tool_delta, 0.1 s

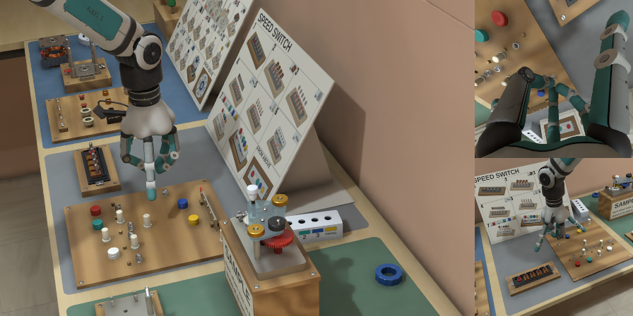R -211 774 1316, 0 100 0, 93 0 36, 5, tips 0 -11 139, 105 -34 136, 7 8 140, -7 8 140, -106 -34 135. Camera 1642, -3 50 87, 100 6 0

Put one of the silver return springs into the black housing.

R493506504500500501523t500488508i505498496m507511506r493511506l495499497
